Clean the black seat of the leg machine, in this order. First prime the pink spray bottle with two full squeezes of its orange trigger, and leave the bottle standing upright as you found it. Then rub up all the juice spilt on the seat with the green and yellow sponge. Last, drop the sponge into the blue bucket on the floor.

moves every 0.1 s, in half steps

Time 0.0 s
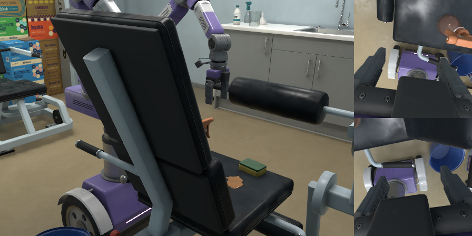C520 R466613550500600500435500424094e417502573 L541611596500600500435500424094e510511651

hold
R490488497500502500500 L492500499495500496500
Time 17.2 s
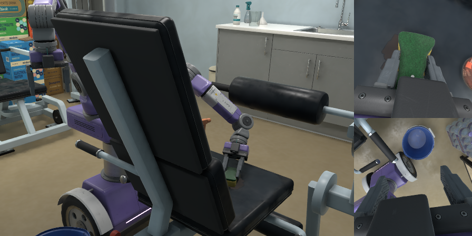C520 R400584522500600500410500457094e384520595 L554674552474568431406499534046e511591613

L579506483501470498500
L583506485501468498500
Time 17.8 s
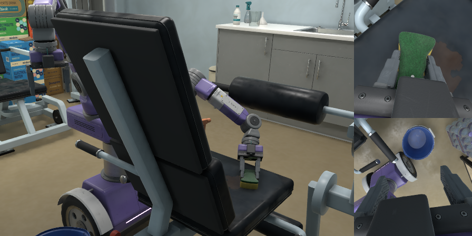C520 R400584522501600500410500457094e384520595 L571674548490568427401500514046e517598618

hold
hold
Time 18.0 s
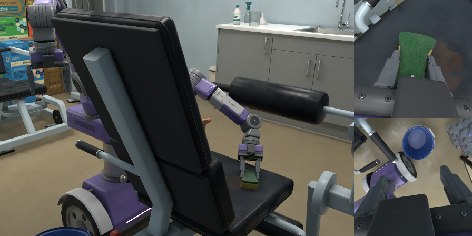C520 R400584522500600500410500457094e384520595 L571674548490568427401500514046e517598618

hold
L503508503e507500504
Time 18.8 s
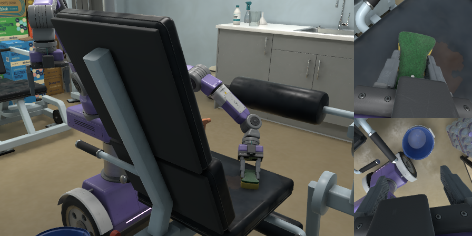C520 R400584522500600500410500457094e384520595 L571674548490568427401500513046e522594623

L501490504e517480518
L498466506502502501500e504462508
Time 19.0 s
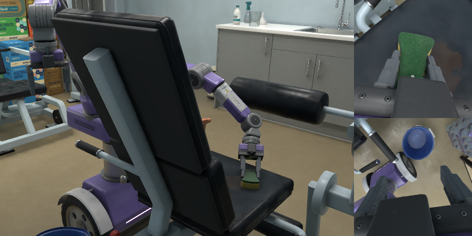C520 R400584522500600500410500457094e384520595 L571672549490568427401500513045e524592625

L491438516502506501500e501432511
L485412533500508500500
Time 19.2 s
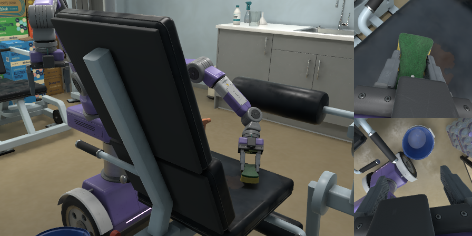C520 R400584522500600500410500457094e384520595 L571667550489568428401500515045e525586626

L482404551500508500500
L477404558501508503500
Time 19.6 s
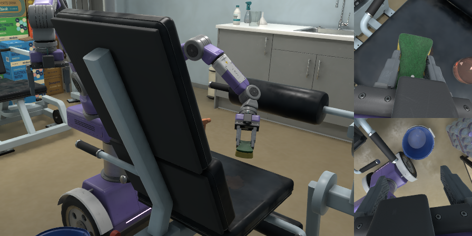C520 R400584522500600500410500457094e384520595 L566647561485568429402499521045e522563633

L473406565499510502500
L475406564502508501500
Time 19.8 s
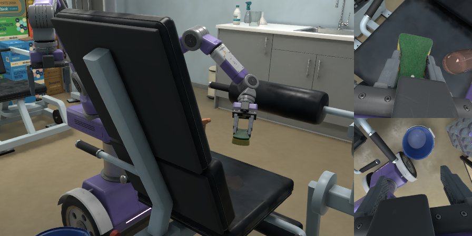C520 R400584522500600500410500457094e384520595 L563635570482568429403499524045e520554637

L473406563502510501500
L473406565501510503500
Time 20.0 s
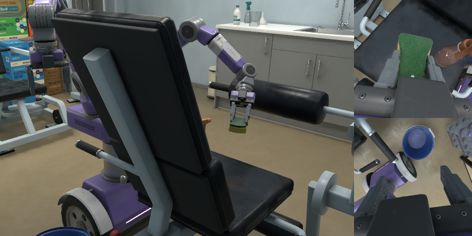C520 R400584522500600500410500457094e384520595 L561627575480568430404499527045e516545642

L465410564501510503500
L453412561501510503500
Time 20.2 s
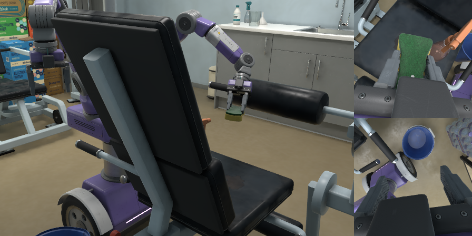C520 R400584522500600500410500457094e384520595 L557615583477568431405499530045e513538648

L437420553499512502500
L419432543499514502500
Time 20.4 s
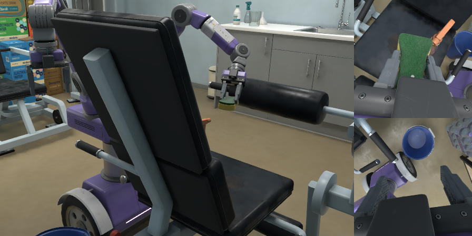C520 R400584522500600500410500457094e384520595 L552609588475568431406498533045e508531655

L401456527501514503500
L389478511501514503500
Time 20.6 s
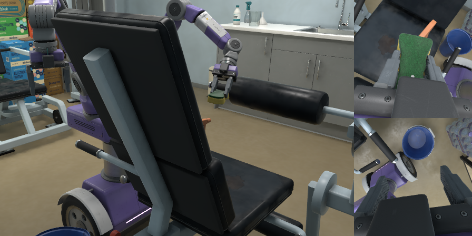C520 R400584522500600500410500457094e384520595 L539603591470568433408498539045e502526661

L384500494501512503500
L387518485501512503500
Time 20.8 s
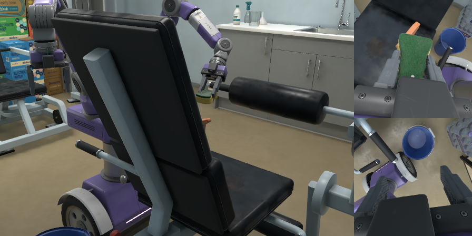C520 R400584522500600500410500457094e384520595 L526604590467568435410497542045e497522666

L390530475502510501500
L394536470500510500500
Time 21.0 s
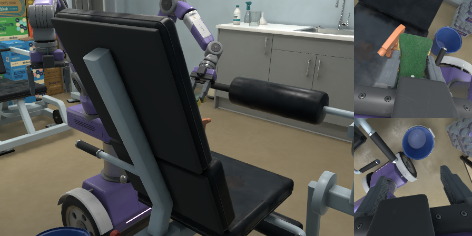C520 R400584522500600500410500457094e384520595 L518606588465568436411497545045e495521667

L395540468499510502500
L397542469501508503500
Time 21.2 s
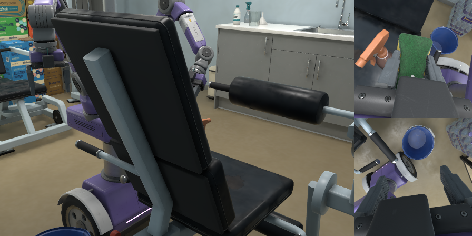C520 R400584522500600500410500457094e384520595 L504612584462568437413496549045e493521665

L399542468502508501500
L399542468500508500500
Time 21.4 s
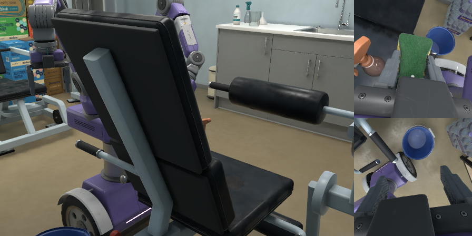C520 R400584522500600500410500457094e384520595 L493616581460568439414496551045e491521661

L399546468499508502500
L402550466499508502500
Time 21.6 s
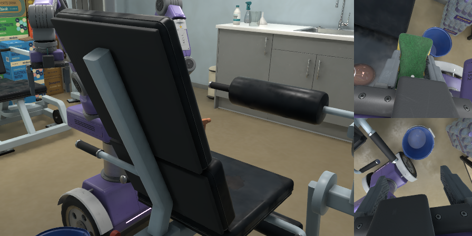C520 R400584522500600500410500457094e384520595 L482621577458568440416495554045e490522656

L404552465500508500500
L404554465500508500500e475524429
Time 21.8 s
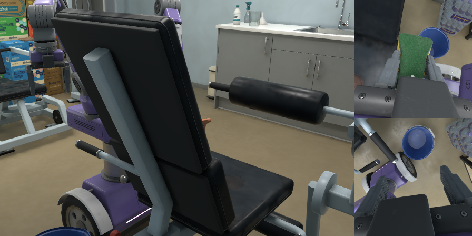C520 R400584522500600500410500457094e384520595 L472627573456568441418495556045e489524650

L406556466500508500500e466528424
L409558464499508502500e462534421
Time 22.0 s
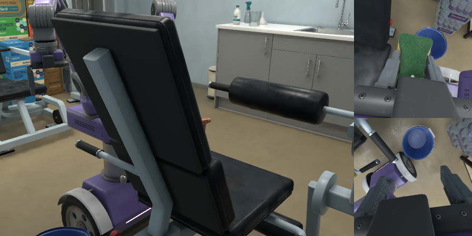C520 R400584522500600500410500457094e384520595 L462633570454568443419495559045e485527641

L410560465499508502500e457540419
L411562463500508500500
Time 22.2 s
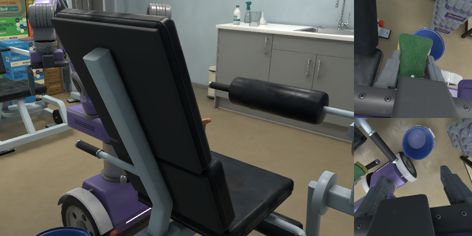C520 R400584522500600499410500457094e384520595 L452640566452568445421494561045e480531633

L411564463500508500500
L413564464499508502500
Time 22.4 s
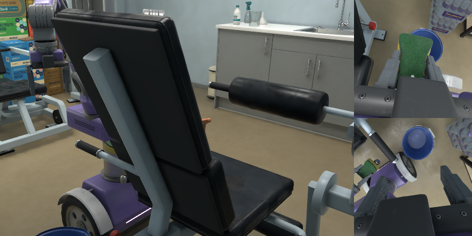C520 R400584522500600499410500457094e384520595 L445645563451568446423494563045e475536625

L412564466499508502500
L410562465499508502500e431560446
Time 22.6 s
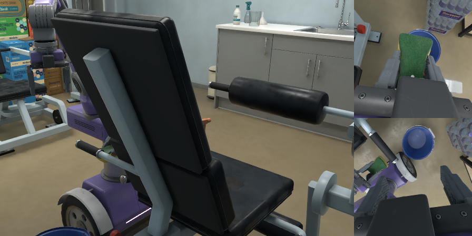C520 R400584522500600500410500457094e384520595 L433654559448568448425493566045e469543618

L410562465498508499500e429562452
L412564465498508499500e436566458
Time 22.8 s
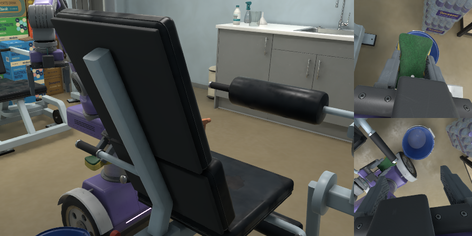C520 R400584522500600500410500457094e384520595 L424661555447568449427494568045e462549613

L412564467499508502500e443570463
L410564467499508502500
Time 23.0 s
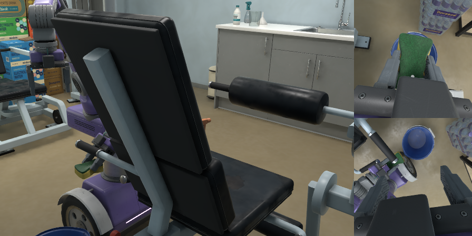C520 R400584522500600500410500457094e384520595 L414668552445568451429493570045e456557609

L410562465499506502500
L412564467500506500500
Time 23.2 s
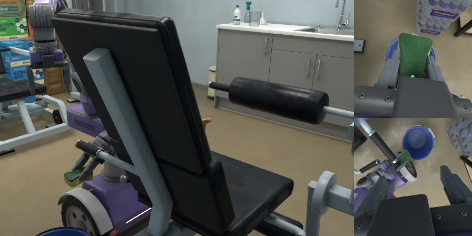C520 R400584522500600500410500457094e384520595 L404675549443568453431493572045e450565606

L412562467500508500500
L414562466499508502500
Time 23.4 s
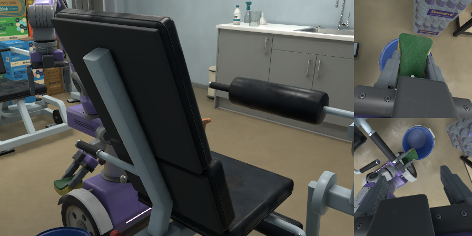C520 R400584522500600500410500457094e384520595 L395682546442568455433493574045e446573604

L424556469497508501500e463582492
L436546475e470570497
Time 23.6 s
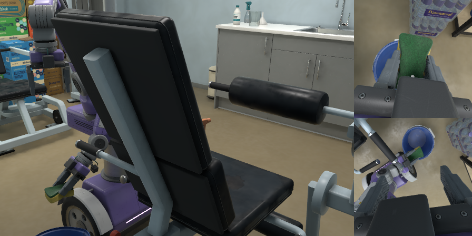C520 R400584522500600500410500457094e384520595 L389687544441567456435492576045e442582603

L457526482500504500500e485544500
L482510490e494520500
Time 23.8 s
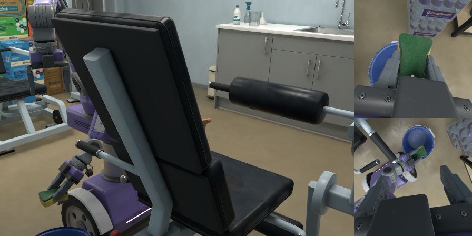C520 R400584522500600500410500457094e384520595 L383690542440568457436492577045e441588602

L497500495e496504501
hold
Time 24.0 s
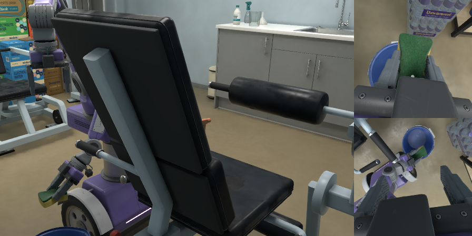C520 R400584522500600500410500457094e384520595 L383690542440568457436492577045e440588603

hold
L501500498497500501540
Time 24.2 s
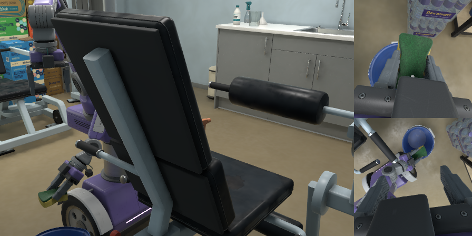C520 R400584522500600500410500457094e384520595 L383690541440567457436492577045e440588603

L500500500498500499540
L500500500500500500540
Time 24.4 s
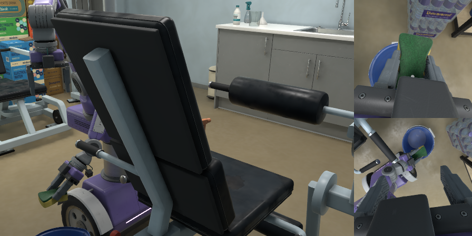C520 R400584522500600500410500457094e384520595 L383690542440567457436493577045e440589603

L501498498500500500540
L502500501500500500540
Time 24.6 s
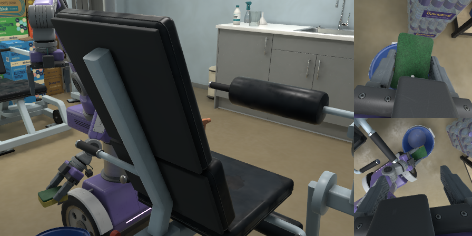C520 R400584522500600500410500457094e384520595 L383690541440567457436493577066e440588603

L500500500500500500535
L500500500
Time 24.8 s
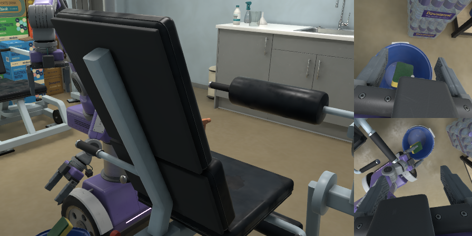C520 R400584522500600500410500457094e384520595 L383690541440567456436493577085e440588603

hold
hold
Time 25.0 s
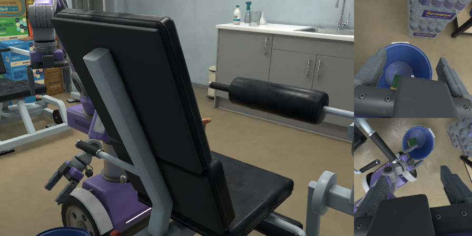C520 R400584522500600500410500457094e384520595 L383690541440567456436493577094e440588603

hold
hold
